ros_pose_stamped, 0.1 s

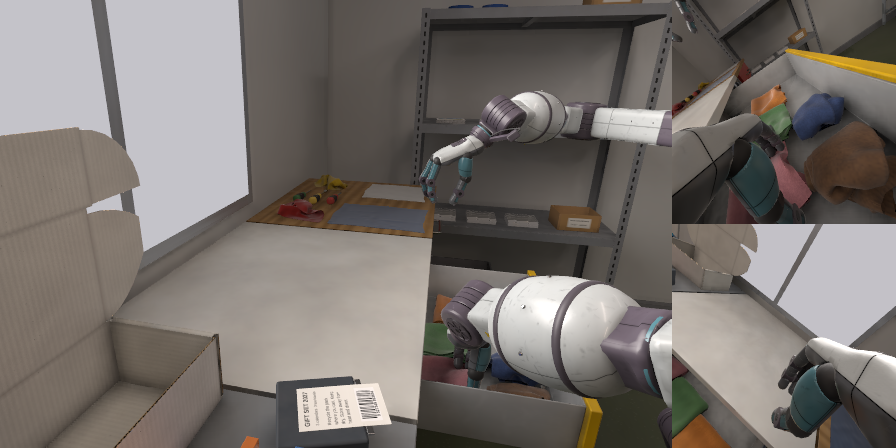R 743 -237 992, 10 2 -99, 97 20 10, 32, tips 21 32 153, 30 84 155, 6 84 155. L 668 121 696, 0 -1 -100, -2 100 -1, 97, tips 22 0 153, 29 -118 154, 6 -118 154. Base. Camera 769 898 1273, 22 -92 -31, -97 -23 1
right_pose: {position: {x: 0.7428, y: -0.2366, z: 0.9919}, orientation: {x: 0.630, y: 0.775, z: 0.040, w: 0.032}}
right_gripper: {position: 0.0321}
right_thumb: {thumb_x: 0.0211, thumb_y: 0.0317, thumb_z: 0.1534}
right_index: {index_x: 0.0297, index_y: 0.0839, index_z: 0.1546}
right_middle: {middle_x: 0.0058, middle_y: 0.0845, middle_z: 0.1545}
left_pose: {position: {x: 0.6678, y: 0.1211, z: 0.6961}, orientation: {x: 0.012, y: -1.000, z: 0.003, w: 0.001}}
left_gripper: {position: 0.0969}
left_thumb: {thumb_x: 0.0218, thumb_y: -0.0003, thumb_z: 0.1530}
left_index: {index_x: 0.0292, index_y: -0.1176, index_z: 0.1539}
left_middle: {middle_x: 0.0055, middle_y: -0.1176, middle_z: 0.1541}
base: {forward: 0.0000, left: 0.0000, turn_left: 0.000}

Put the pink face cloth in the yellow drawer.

right_pose: {position: {x: 0.7430, y: -0.2366, z: 0.9918}, orientation: {x: 0.630, y: 0.775, z: 0.040, w: 0.032}}
right_gripper: {position: 0.0323}
right_thumb: {thumb_x: 0.0212, thumb_y: 0.0315, thumb_z: 0.1535}
right_index: {index_x: 0.0297, index_y: 0.0840, index_z: 0.1546}
right_middle: {middle_x: 0.0059, middle_y: 0.0845, middle_z: 0.1545}
left_pose: {position: {x: 0.6678, y: 0.1211, z: 0.7041}, orientation: {x: 0.011, y: -1.000, z: 0.001, w: 0.002}}
left_gripper: {position: 0.0881}
left_thumb: {thumb_x: 0.0218, thumb_y: -0.0083, thumb_z: 0.1540}
left_index: {index_x: 0.0292, index_y: -0.1126, index_z: 0.1549}
left_middle: {middle_x: 0.0055, middle_y: -0.1146, middle_z: 0.1541}
base: {forward: 0.0001, left: 0.0000, turn_left: 0.000}
